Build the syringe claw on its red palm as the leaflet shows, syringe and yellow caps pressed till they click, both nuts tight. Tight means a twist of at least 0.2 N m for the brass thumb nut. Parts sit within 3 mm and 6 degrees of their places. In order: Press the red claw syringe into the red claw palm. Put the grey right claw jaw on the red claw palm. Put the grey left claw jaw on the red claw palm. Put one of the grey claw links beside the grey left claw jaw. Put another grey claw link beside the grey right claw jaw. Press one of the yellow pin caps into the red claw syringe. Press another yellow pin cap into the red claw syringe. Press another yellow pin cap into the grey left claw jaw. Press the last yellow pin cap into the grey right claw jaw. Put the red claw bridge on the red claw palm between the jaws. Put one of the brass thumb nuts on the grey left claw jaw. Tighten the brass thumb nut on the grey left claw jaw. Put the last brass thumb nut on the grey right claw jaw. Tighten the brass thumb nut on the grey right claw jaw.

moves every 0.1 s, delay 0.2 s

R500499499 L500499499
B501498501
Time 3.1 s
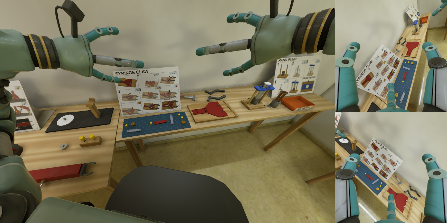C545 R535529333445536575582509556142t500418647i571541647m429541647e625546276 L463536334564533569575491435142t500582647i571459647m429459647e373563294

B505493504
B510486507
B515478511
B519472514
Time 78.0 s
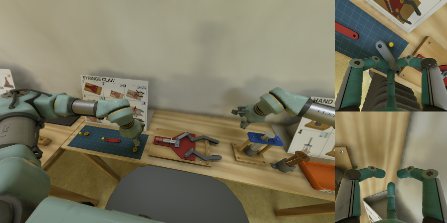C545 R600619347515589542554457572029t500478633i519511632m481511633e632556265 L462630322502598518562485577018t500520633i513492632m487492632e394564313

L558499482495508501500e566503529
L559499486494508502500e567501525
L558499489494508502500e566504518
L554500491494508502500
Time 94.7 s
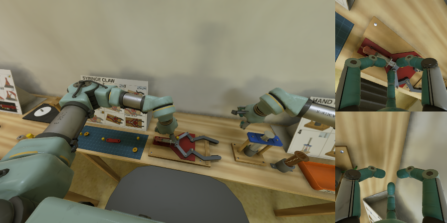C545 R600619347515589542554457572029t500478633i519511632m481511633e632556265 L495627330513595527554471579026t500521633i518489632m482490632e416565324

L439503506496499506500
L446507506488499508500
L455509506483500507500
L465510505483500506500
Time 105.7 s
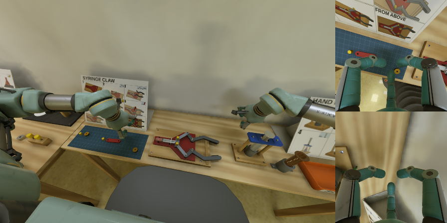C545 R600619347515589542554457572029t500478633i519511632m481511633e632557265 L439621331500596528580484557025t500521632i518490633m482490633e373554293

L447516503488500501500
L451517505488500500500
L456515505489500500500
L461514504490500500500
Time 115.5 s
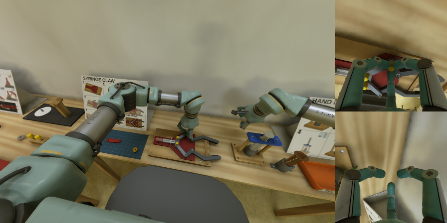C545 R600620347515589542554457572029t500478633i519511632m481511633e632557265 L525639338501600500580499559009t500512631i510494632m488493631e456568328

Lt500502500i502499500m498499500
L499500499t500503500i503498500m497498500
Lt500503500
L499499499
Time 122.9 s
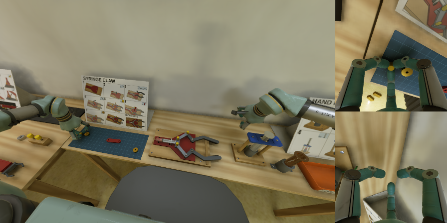C545 R601620347515589542554457572029t500478633i519511632m481511633e632557265 L367649341500600500569500573012t500514633i511494633m488493633e363562276

L501496499t500483487m522512479
L502485498i477513478
L507473497501500501500
L525470493505499502500
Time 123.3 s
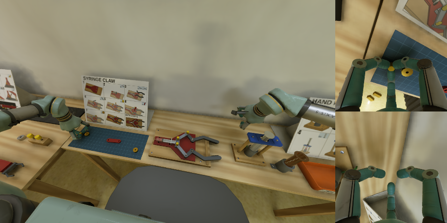C545 R601620347515589542554457572029t500478633i519511632m481511633e632557265 L367649341500600500569500573009t500513631i510494632m489494631e362561276

L544474488509499503500
L557479484512498503500
L561482483513498503500
L561483483513498503500
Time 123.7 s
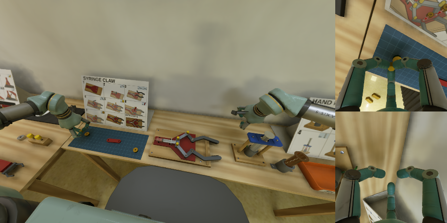C545 R601620347515589542554457572029t500478633i519511632m481511633e633557265 L378639339497600508568497573009t500512631i510494632m489494631e360559268

L562484483513498503500
L562485485512498502500
L562486487510498501500
L563489492507499500500
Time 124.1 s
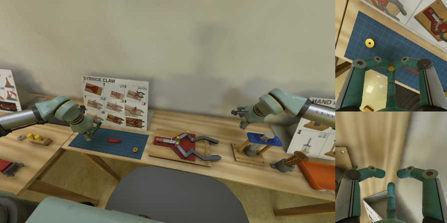C545 R601620347515589542554457572029t500478633i519511632m481511633e632557266 L401633333492596525566487574009t500512631i510494632m489494631e360559269

L563491497504499498500e527493555
L564495502500499496500e535490558
L562496506497498495500
L562499503495498494500
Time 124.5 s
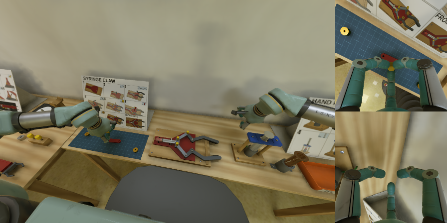C545 R601620347515589542554457572029t500478633i519511632m481511633e632557266 L425629332492594533565480573009t500512631i510494632m489494631e368557287

L562499497494499494500
L559499484493499494500
L556498473494499494500
L553497466494499495500
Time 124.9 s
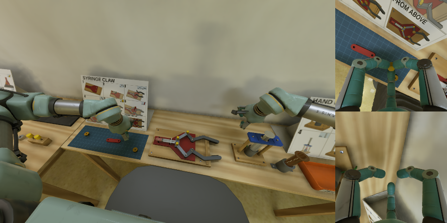C545 R600619347515589542554457572029t500478633i519511632m481511633e632556265 L448628332498596527562480576009t500512631i510494632m489494631e384557305

L552497464494499496500e547504532
L554498468494498497500
L557498473494498498500
L559499478493498500500
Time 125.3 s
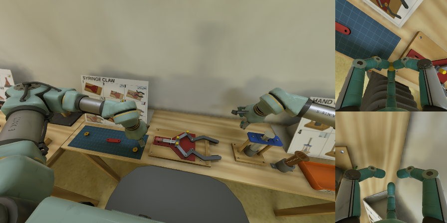C545 R600619347515589542554457572029t500478633i519511632m481511633e632556265 L469628320503598519560483578009t500512631i510494632m489494631e401559318

L560499481493499501500
L559499484493498501500
L557498485494498501500
L552499486494498501500
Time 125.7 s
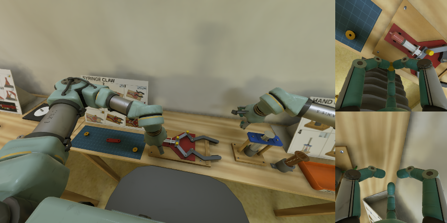C545 R600619347515589542554457572029t500478633i519511632m481511633e632556265 L492628312502599511558490581009t500512631i510494632m489494631e427563327

L546499488495499501500
L538501490496499501500
L532503492497499500500
L522508494498499500500
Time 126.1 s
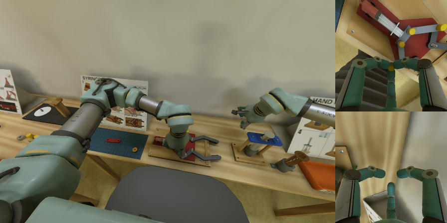C545 R600619347515589542554457572029t500478633i519511632m481511633e632556265 L511628307500600503556497583009t500512631i510494632m489494631e447565329

L513512496498500500500
L505512498499500500500
L501508499
hold
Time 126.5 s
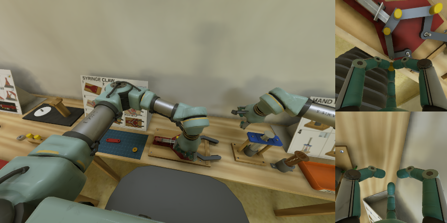C545 R600619347515589542554457572029t500478633i519511632m481511633e631556265 L519632305499600500555501583009t500512631i510494632m489494631e454568328

L499501499
hold
hold
hold
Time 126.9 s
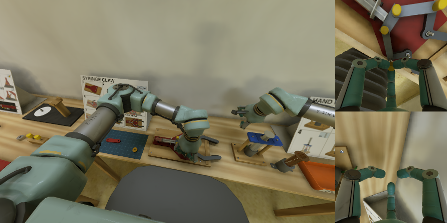C545 R600619347515589542554457572029t500478633i519511632m481511633e632556265 L520633305499600500555501583009t500512631i510494632m489494631e454569328

hold
hold
L497499500
hold
L497499499
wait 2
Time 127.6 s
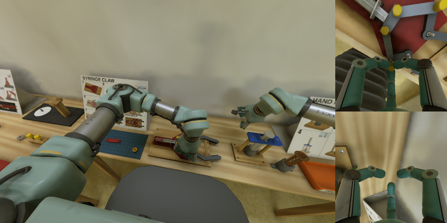C545 R600619347515589542554457572029t500478633i519511632m481511633e632556265 L519634305500600500555501583009t500512631i510494632m489494631e454569328

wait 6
L499503500
L499507501
L499510500500500499500
L499510500
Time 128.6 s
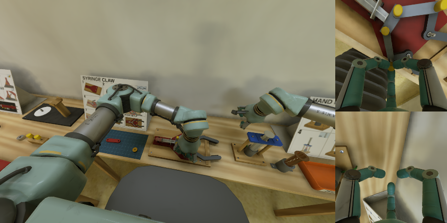C545 R600619347515589542554457572029t500478633i519511632m481511633e632556265 L519635305499600500555501583009t500512631i510494632m489494631e453570328

L499510499
L499509499501500500500
L499507499
L499507499
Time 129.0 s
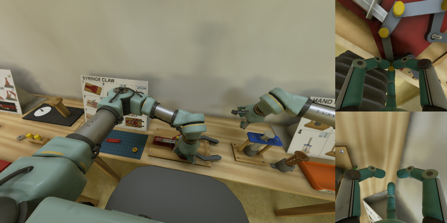C545 R600619347515589542554457572029t500478633i519511632m481511633e632556265 L519639306500600500555500583009t500512631i510494632m489494631e453573328

hold
hold
L499503499
L499500499t500487491i482511484m518510485
Lt500495497i493504496m507504496
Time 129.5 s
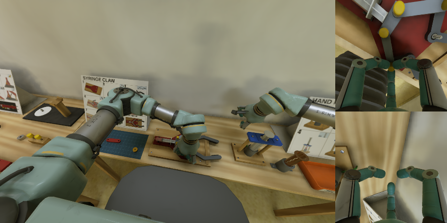C545 R600619347515589542554457572029t500478633i519511632m481511633e632557266 L520639306500600500555499583009t500512631i510494632m489494631e453573328

Lt500501500i500499500m500499500
Lt500502500i502499500m499499500
Lt500504500i503498500m498499500
Lm498499500
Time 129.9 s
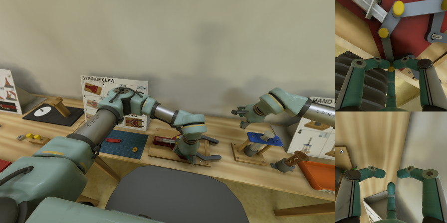C545 R600619347515589542554457572029t500478633i519511632m481511633e632556265 L519639306500600500555500583011t500514631i511494632m488493632e453573328

L498499499t500503500i502499500m498499500
Lt500501500i503498500m498499500
L498496499t500504501i505497501m496498501
L496483500t500512502i511494501m490494501
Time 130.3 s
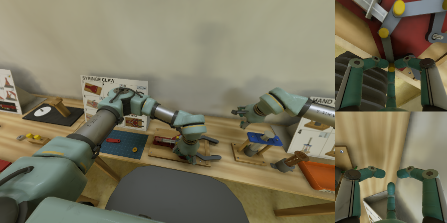C545 R600619347515589542554457572029t500478633i519511632m481511633e632556265 L519639306500600500555500583017t500517631i514492632m486492632e453573328

L489471501502499499500m490494501
L471474505506496496500i507496500
L453485509509493494500t500503500
L441495512510492493500
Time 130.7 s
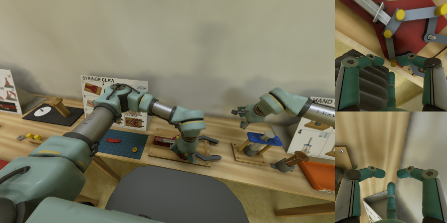C545 R600619347515589542554457572029t500478633i519511632m481511633e631556265 L515631307502600504554496584039t500528633i524487633m476486633e448567329

L439498514510492493500
L441500518510492494500
L445501524508492496500
L450501532505492498500
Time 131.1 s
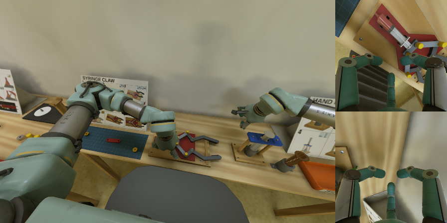C545 R600619347515589542554457572029t500478633i519511632m481511633e632556265 L493630313510598517543480588042t500529633i525486633m475486633e422566326

L453501536502492500500
L451500529500492502500
L446499516499492503500
L442498500499492503500
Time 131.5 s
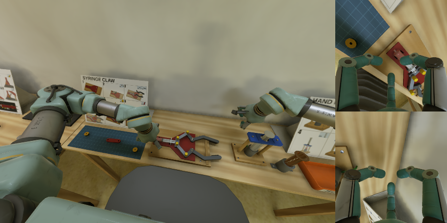C545 R600619347515589542554457572029t500478633i519511632m481511633e632556265 L474631325509597522534476591042t500529633i525486633m475486633e400565317

L441498490498493503500
L441499490495493502500
L441501496493493502500
L443503504491492501500
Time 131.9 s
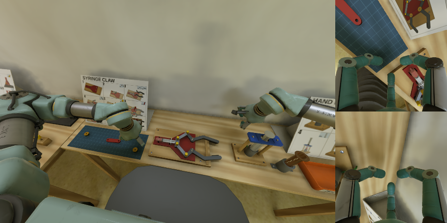C545 R600619347515589542554457572029t500478633i519511632m481511633e632556265 L452631324503598520525480595042t500529633i525486633m475486633e381563303

L446503508491492501500
L452503510491493501500
L457503510492494501500
L465505508494495501500
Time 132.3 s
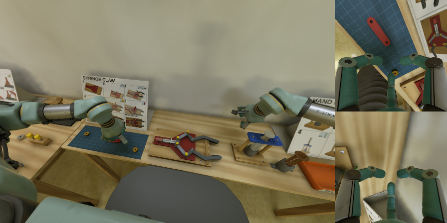C545 R601619347515589542554457572029t500478633i519511632m481511633e632556265 L431632326501600508516492598042t500529633i525486633m475486633e369561289

L472508507495496501500
L482512504
L490514502498499500500
L496512500
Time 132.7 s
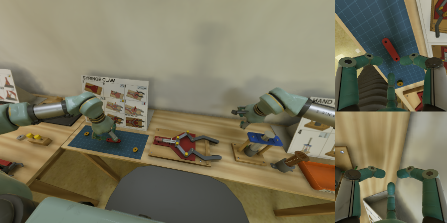C545 R601619347515589542554457572029t500478633i519511632m481511633e632557265 L420636328500600501510499599042t500529633i525486633m475486633e367562284

L499508499
hold
hold
hold
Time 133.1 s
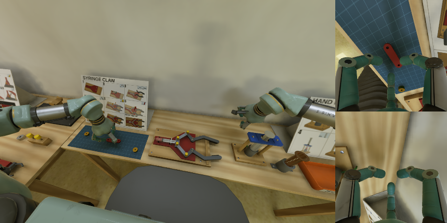C545 R600619347515589542554457572029t500478633i519511632m481511633e632556265 L419640329500600500510500599042t500529633i525486633m475486633e367563284

hold
hold
L501499499
L502499499
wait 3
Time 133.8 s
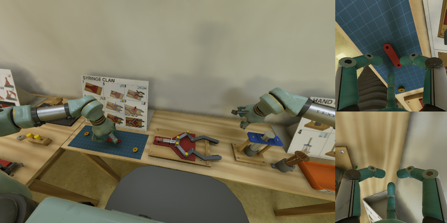C545 R601619347515589542554457572029t500478633i519511632m481511633e632556265 L419640329500600500510500599042t500529633i525486633m475486633e367563284

L501508498
L502518498e505505507
L501522498500499501500e505505508
L501518500
L500512500
